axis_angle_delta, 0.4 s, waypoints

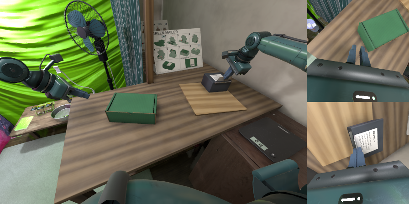R 566 -548 119, 34 -4 -94, 94 -10 34, 0. L 549 158 143, 37 -53 -76, -82 -57 -1, 12. Base. Head -14 41. Camera 111 -21 437, 73 -19 -66, -25 -97 0

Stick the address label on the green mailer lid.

right position: 0.8 -0.1 3.0; rotation: 0.05 0.91 0.40 0.3; gripper: 0.0
left position: 0.0 0.0 0.0
base: 0.0 0.0 0.0
